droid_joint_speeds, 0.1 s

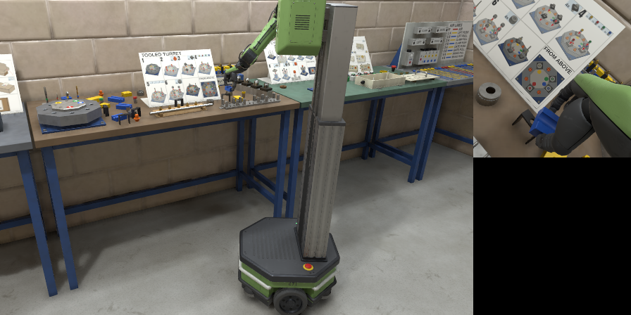R joints -52 83 117 -57 116, 325 -483 947, 7 -9 -99, 72 -69 11, 21, tips 20 22 124, 20 70 126, 6 45 63, -10 43 56. Torso joints 837. Base. Camera 282 1647 1472, 0 -91 -41, -100 -1 3

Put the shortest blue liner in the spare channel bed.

[-0.07, 0.08, 0.01, 0.02, 0.15, 0.94, 0.000, 0.000, 0.000, 0.000, 0.000, 0.000, 0.000, 0.000, 0.000, 0.000, 0.000, 0.000, 0.000, -0.066, 0.000, -0.17]
